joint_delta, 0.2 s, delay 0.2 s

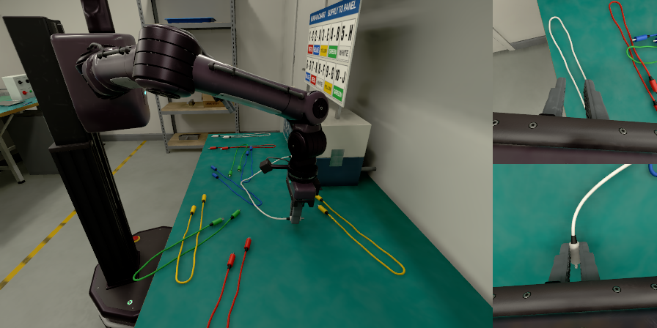R joints 110 66 -132 78 -70 15 -60, 464 -495 38, -5 2 -100, 33 94 0, 11. L joints 103 77 -107 116 -49 0 90, 520 253 139, 45 -35 -82, -62 -79 0, 23. Torso joints 637. Base. Camera 189 -916 449, 29 84 -46, 94 -34 -2

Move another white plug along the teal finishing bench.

R432504554486514479494489 L501501501501499501500500 B500500500
